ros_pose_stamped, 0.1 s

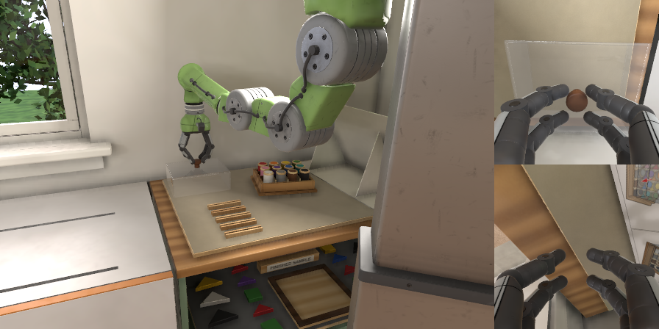R 708 -52 81, 22 20 -96, -27 95 14, 24, tips 18 -20 147, 18 20 147, -18 20 147, -18 -20 147. L 436 636 111, 0 0 -100, -60 80 0, 18, tips 19 17 146, 18 -17 146, -18 -17 146, -18 17 146. Base. Camera -550 173 494, 90 27 -35, 29 -96 1
right_pose: {position: {x: 0.7083, y: -0.0521, z: 0.0813}, orientation: {x: -0.125, y: 0.981, z: 0.085, w: 0.122}}
right_gripper: {position: 0.0235}
right_thumb: {thumb_x: 0.0184, thumb_y: -0.0198, thumb_z: 0.1467}
right_index: {index_x: 0.0184, index_y: 0.0197, index_z: 0.1465}
right_middle: {middle_x: -0.0184, middle_y: 0.0197, middle_z: 0.1465}
right_ring: {ring_x: -0.0184, ring_y: -0.0197, ring_z: 0.1465}
left_pose: {position: {x: 0.4361, y: 0.6357, z: 0.1111}, orientation: {x: 0.314, y: -0.950, z: 0.001, w: 0.001}}
left_gripper: {position: 0.0181}
left_thumb: {thumb_x: 0.0188, thumb_y: 0.0174, thumb_z: 0.1460}
left_index: {index_x: 0.0184, index_y: -0.0167, index_z: 0.1460}
left_middle: {middle_x: -0.0184, middle_y: -0.0169, middle_z: 0.1461}
left_ring: {ring_x: -0.0184, ring_y: 0.0169, ring_z: 0.1461}
base: {forward: 0.0000, left: 0.0000, turn_left: 0.000}

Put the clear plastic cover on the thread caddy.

right_pose: {position: {x: 0.7084, y: -0.0521, z: 0.0811}, orientation: {x: -0.125, y: 0.981, z: 0.085, w: 0.122}}
right_gripper: {position: 0.0234}
right_thumb: {thumb_x: 0.0184, thumb_y: -0.0203, thumb_z: 0.1461}
right_index: {index_x: 0.0184, index_y: 0.0200, index_z: 0.1466}
right_middle: {middle_x: -0.0184, middle_y: 0.0200, middle_z: 0.1466}
right_ring: {ring_x: -0.0184, ring_y: -0.0200, ring_z: 0.1466}
left_pose: {position: {x: 0.4366, y: 0.6357, z: 0.0968}, orientation: {x: 0.314, y: -0.949, z: 0.000, w: 0.001}}
left_gripper: {position: 0.0199}
left_thumb: {thumb_x: 0.0188, thumb_y: 0.0183, thumb_z: 0.1470}
left_index: {index_x: 0.0184, index_y: -0.0177, index_z: 0.1469}
left_middle: {middle_x: -0.0184, middle_y: -0.0179, middle_z: 0.1470}
left_ring: {ring_x: -0.0184, ring_y: 0.0179, ring_z: 0.1470}
base: {forward: -0.0001, left: 0.0001, turn_left: 0.000}
